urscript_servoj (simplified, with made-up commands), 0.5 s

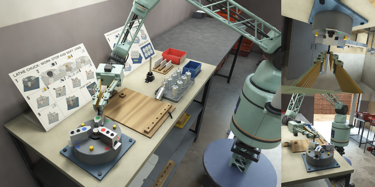R joints -28 57 96 88 84 27, 602 685 177, -45 89 -11, -89 -46 0, 11. Torso joints 92. Base. Camera 94 1133 701, 45 -67 -58, -83 -56 1
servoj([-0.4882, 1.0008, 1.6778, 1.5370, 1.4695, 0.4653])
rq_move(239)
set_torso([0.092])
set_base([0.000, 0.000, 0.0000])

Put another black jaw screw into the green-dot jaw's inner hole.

servoj([-0.4882, 1.0174, 1.6725, 1.5373, 1.4696, 0.4543])
rq_move(255)
set_base([0.000, 0.000, -0.0003])
